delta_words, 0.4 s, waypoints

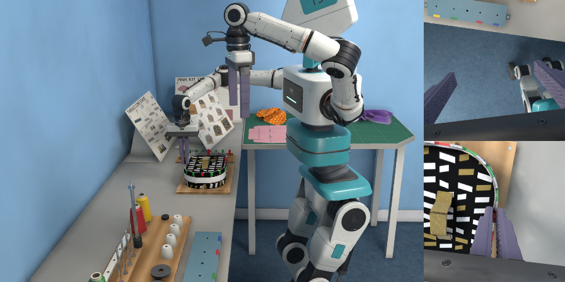R -144 690 1694, 0 100 0, -99 0 10, 7. L 64 326 1197, 0 100 0, -18 0 98, 128. Base. Camera 790, -1 34 94, 100 4 0

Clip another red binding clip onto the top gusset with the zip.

R up 5 tipaway 0 close 7 L left 2 tipaway 0 B500500500
